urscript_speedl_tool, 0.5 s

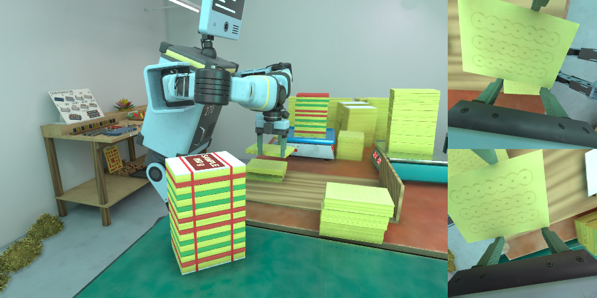R 169 297 990, -2 100 -4, 86 0 -50, 76. L 186 297 1127, 1 100 2, -86 0 50, 75. Base. Camera 464, 0 27 96, 100 2 0

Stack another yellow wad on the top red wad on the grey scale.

speedl(in_tool([0.140, 0.022, -0.174, -0.01, 0.01, 0.20]), a=5) # right
rq_move(79) # right
speedl(in_tool([-0.156, -0.049, -0.168, 0.02, -0.01, 0.20]), a=5) # left
rq_move(81) # left
set_base([0.000, 0.000, 0.000])
